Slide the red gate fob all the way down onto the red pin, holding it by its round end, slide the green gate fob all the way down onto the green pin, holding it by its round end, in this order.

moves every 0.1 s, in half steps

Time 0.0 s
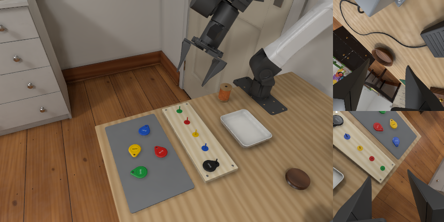C542 R515590372455583468411461523075 L579589232439577478574544449075

R500500500500500500472
R494504494509492501500
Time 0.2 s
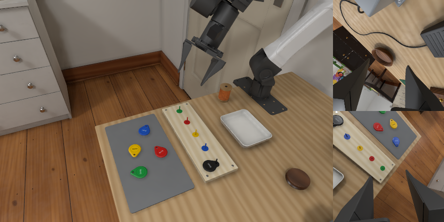C542 R515590372455583468411461523057 L579589232439577478574544449075

R484510485523480505500
R473520467538466506500
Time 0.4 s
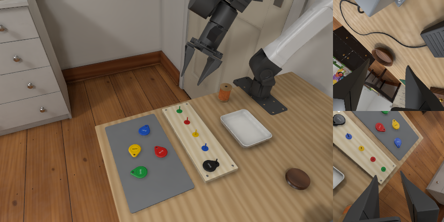C542 R515591370458585468409461517047 L579589232439577478574544449075

R464530453551452507500
R462540446561444506500
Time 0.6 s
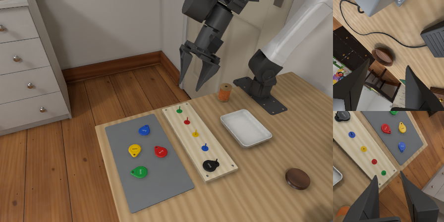C542 R514592366461587471408461506047 L579589232439577478574544449075

R463548443566438502500
R462552446570436500500
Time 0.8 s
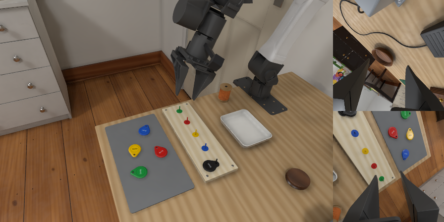C542 R511596359466592479410462480047 L579589232439577478574544449075

R462550446572434500500
R460550448573434502500
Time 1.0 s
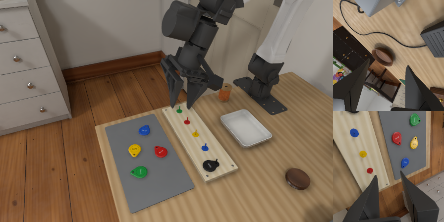C542 R508599353469594488415466460047 L579589232439577478574544449075

R461546450573432502500
R460546453573432502500
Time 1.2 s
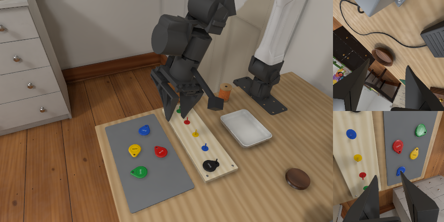C542 R504603347469595497423473442047 L579589232439577478574544449075

R460544455572432500500
R464542460568434499500
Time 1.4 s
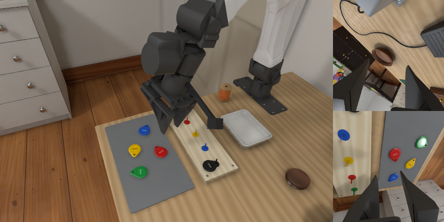C542 R501606341468594507434482427047 L579589232439577478574544449075

R470538468562438501500
R478532480551450501500
